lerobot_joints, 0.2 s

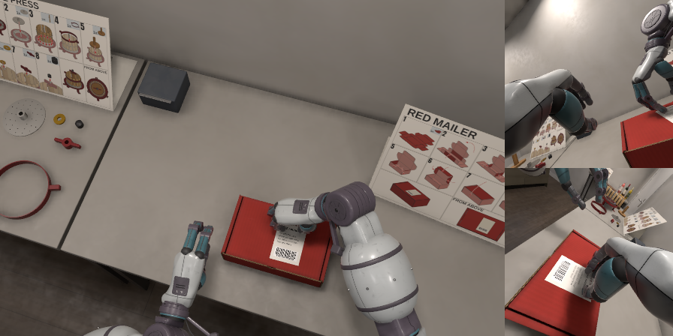R joints 70 30 -43 95 81 -85 -48, 688 -56 905, 0 0 -100, -7 100 0, 28, tips 19 33 153, 30 82 155, 6 82 154. L joints 23 33 -41 142 -55 -69 66, 562 124 992, 81 10 -57, -56 -13 -82, 34, tips 21 -31 153, 30 -85 155, 6 -86 155. Torso joints 473. Base. Camera 325 -127 2194, 35 16 -92, 35 -94 -3
{"right_j1.pos": 69.6, "right_j2.pos": 30.5, "right_j3.pos": -43.2, "right_j4.pos": 95.2, "right_j5.pos": 80.9, "right_j6.pos": -85.3, "right_j7.pos": -48.1, "right_grip.pos": 24, "right_thumb_x.pos": 19.3, "right_thumb_y.pos": 33.3, "right_thumb_z.pos": 153.4, "right_index_x.pos": 29.8, "right_index_y.pos": 82.3, "right_index_z.pos": 154.8, "right_middle_x.pos": 6.1, "right_middle_y.pos": 82.1, "right_middle_z.pos": 154.1, "left_j1.pos": 23.2, "left_j2.pos": 32.8, "left_j3.pos": -41.2, "left_j4.pos": 141.5, "left_j5.pos": -55.4, "left_j6.pos": -68.7, "left_j7.pos": 66.4, "left_grip.pos": 29, "left_thumb_x.pos": 21.1, "left_thumb_y.pos": -30.8, "left_thumb_z.pos": 153.3, "left_index_x.pos": 29.9, "left_index_y.pos": -85.3, "left_index_z.pos": 154.9, "left_middle_x.pos": 6.0, "left_middle_y.pos": -85.6, "left_middle_z.pos": 154.6, "t1.pos": 472.8, "forward.pos": 0.0, "left.pos": 0.0, "turn_left.pos": 0.0}

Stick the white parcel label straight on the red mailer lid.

{"right_j1.pos": 68.7, "right_j2.pos": 30.9, "right_j3.pos": -43.1, "right_j4.pos": 96.0, "right_j5.pos": 80.9, "right_j6.pos": -85.0, "right_j7.pos": -48.0, "right_grip.pos": 23, "right_thumb_x.pos": 21.1, "right_thumb_y.pos": 33.5, "right_thumb_z.pos": 153.5, "right_index_x.pos": 29.9, "right_index_y.pos": 82.9, "right_index_z.pos": 155.0, "right_middle_x.pos": 6.1, "right_middle_y.pos": 82.3, "right_middle_z.pos": 154.1, "left_j1.pos": 22.9, "left_j2.pos": 33.5, "left_j3.pos": -40.4, "left_j4.pos": 142.0, "left_j5.pos": -54.8, "left_j6.pos": -68.7, "left_j7.pos": 66.5, "left_grip.pos": 31, "left_thumb_x.pos": 21.2, "left_thumb_y.pos": -28.7, "left_thumb_z.pos": 153.3, "left_index_x.pos": 29.9, "left_index_y.pos": -86.4, "left_index_z.pos": 154.9, "left_middle_x.pos": 6.0, "left_middle_y.pos": -85.9, "left_middle_z.pos": 154.6, "t1.pos": 472.2, "forward.pos": -0.1, "left.pos": 0.0, "turn_left.pos": 0.0}
